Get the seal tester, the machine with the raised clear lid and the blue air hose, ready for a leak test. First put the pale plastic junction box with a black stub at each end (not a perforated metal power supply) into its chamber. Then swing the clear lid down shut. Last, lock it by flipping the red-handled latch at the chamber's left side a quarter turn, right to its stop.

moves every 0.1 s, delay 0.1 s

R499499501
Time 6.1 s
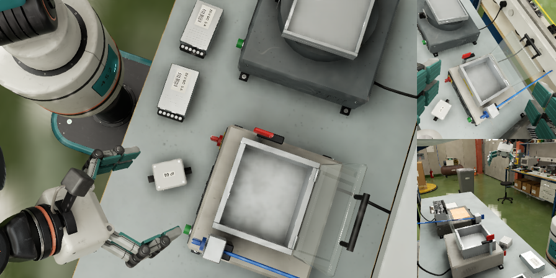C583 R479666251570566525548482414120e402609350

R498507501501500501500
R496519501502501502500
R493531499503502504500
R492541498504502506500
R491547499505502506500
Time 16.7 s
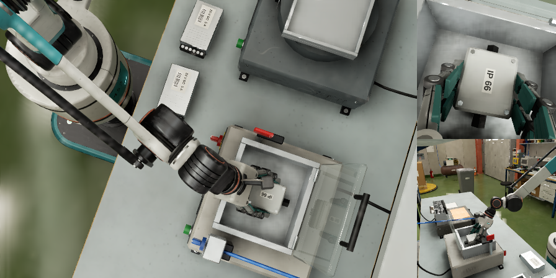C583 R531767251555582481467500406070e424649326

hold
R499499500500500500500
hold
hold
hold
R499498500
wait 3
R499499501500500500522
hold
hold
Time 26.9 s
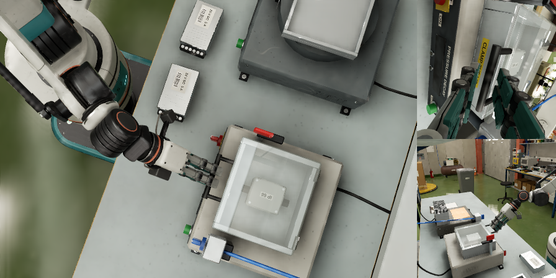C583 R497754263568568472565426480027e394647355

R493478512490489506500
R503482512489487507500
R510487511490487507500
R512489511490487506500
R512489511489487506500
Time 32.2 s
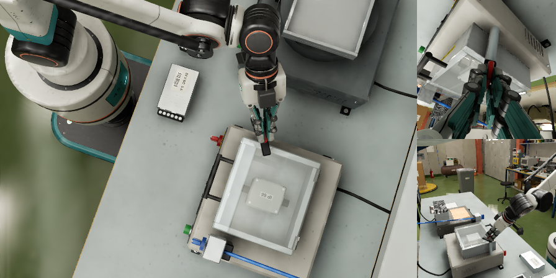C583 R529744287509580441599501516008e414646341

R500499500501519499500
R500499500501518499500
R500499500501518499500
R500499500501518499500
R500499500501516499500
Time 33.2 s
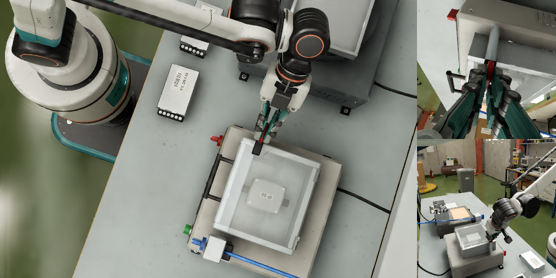C583 R530744287478580445594501465008e433650338

hold
R499499500500503498528
hold
hold
R499499500
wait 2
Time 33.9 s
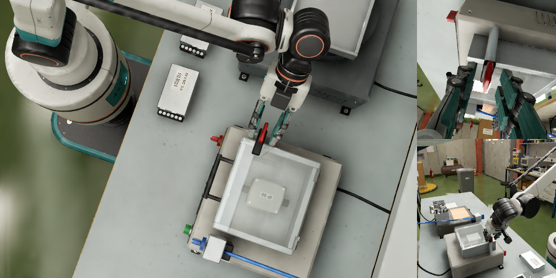C583 R530744287478581445593500463036e433650338

R500493503
R503483509
R502470515500498500540
R496459516500494500540
R490455514500492500540
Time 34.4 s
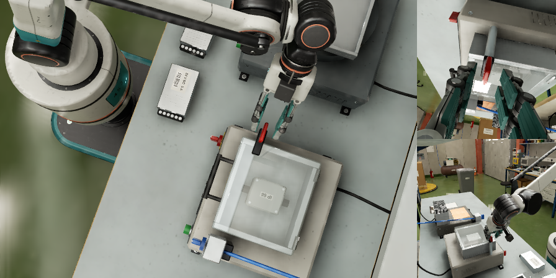C583 R532737291479581445593500464036e431650340

R487458509500491500540
R488467504500491500540
R491477502500493500540
R494486501500496500532
R497494500
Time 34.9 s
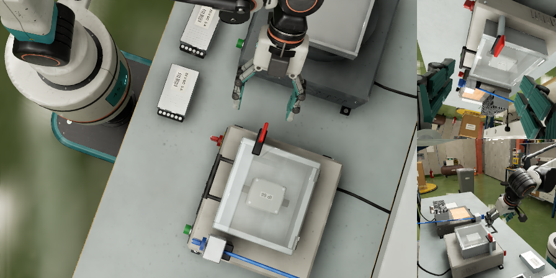C583 R526718296487581443598500478100e415647342

hold
hold
hold
hold
R498499499
R498499498
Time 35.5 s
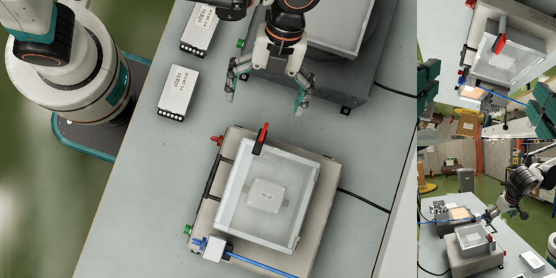C583 R526717296488581442598500479120e414646342

hold
R498498499
hold
hold
hold
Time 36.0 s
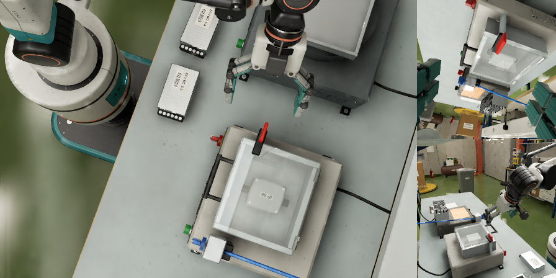C583 R526717296488581443598500479120e414646342

hold
hold
hold
hold
hold
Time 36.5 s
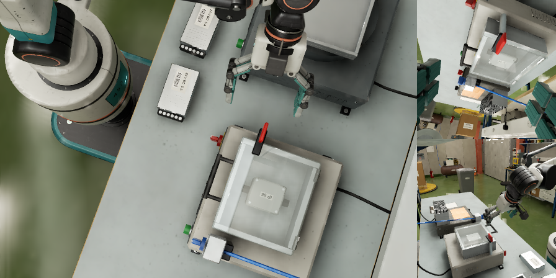C583 R526717296488581442598500479120e414646342

done
